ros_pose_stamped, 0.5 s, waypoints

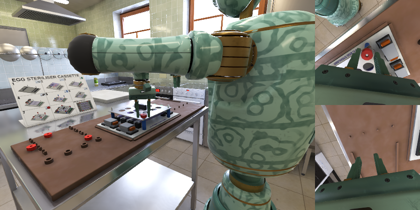R 519 -336 164, 0 0 -100, 0 100 0, 34. L 409 150 105, 0 0 -100, 73 68 0, 37. Base. Camera -41 636 323, 58 -77 -26, -80 -60 -3
right_pose: {position: {x: 0.5191, y: -0.3361, z: 0.1641}, orientation: {x: 0.002, y: 1.000, z: -0.001, w: 0.000}}
right_gripper: {position: 0.0337}
left_pose: {position: {x: 0.4090, y: 0.1498, z: 0.1045}, orientation: {x: 0.399, y: 0.917, z: 0.000, w: 0.001}}
left_gripper: {position: 0.0368}
base: {forward: 0.0000, left: 0.0000, turn_left: 0.000}

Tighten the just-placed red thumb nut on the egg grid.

right_pose: {position: {x: 0.5191, y: -0.3362, z: 0.1641}, orientation: {x: 0.002, y: 1.000, z: -0.001, w: 0.000}}
left_pose: {position: {x: 0.4080, y: 0.1498, z: 0.1051}, orientation: {x: 0.193, y: 0.981, z: 0.002, w: 0.001}}
